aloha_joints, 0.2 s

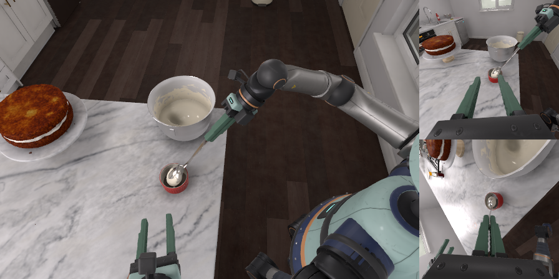R joints 89 2 -57 81 -101 81 96, 469 149 204, 22 62 -75, -25 -71 -66, 3. L joints -27 62 78 125 -72 80 -8, 353 387 236, 79 -42 -45, -46 -89 2, 40. Torso joints 309. Camera 153 387 791, 44 -33 -84, -63 -78 -3
[-0.478, 1.089, 1.361, 2.183, -1.252, 1.391, -0.140, 0.50, 1.553, 0.036, -1.001, 1.418, -1.761, 1.408, 1.670, 0.04, 0.309]

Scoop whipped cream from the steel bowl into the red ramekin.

[-0.479, 1.086, 1.362, 2.186, -1.253, 1.390, -0.140, 0.50, 1.449, 0.108, -0.990, 1.556, -1.816, 1.346, 1.695, 0.00, 0.310]
